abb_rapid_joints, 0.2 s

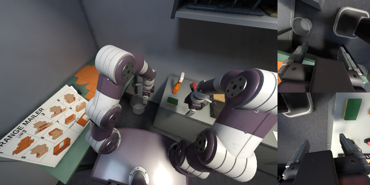R joints 12 4 25 115 0 37 -102, 356 -256 931, -1 0 -100, 100 -1 -1, 94. L joints -25 25 -1 116 0 40 -65, 393 34 936, 0 0 -100, -100 0 0, 94. Torso joints 648. Base. Head 12 54. Camera 12 12 1514, 57 12 -81, 20 -98 0
T_ROB_R: MoveAbsJ [12.5,3.6,24.8,115.2,-0.2,37.0,-101.6], vmax, fine, tool0;
T_ROB_R: g_MoveTo 94.0;
T_ROB_L: MoveAbsJ [-24.8,25.5,-1.1,115.7,0.2,39.8,-65.4], vmax, fine, tool0;
T_ROB_L: g_MoveTo 94.0;
Set_torso [647.7];
Set_base [0.0,0.0,0.0];
Set_head [11.6,54.4];

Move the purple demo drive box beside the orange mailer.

T_ROB_R: MoveAbsJ [12.5,3.5,24.7,115.2,-0.2,37.0,-101.6], vmax, fine, tool0;
T_ROB_L: MoveAbsJ [-24.8,25.5,-1.2,115.7,0.2,39.9,-65.4], vmax, fine, tool0;
Set_base [32.0,13.1,6.4];
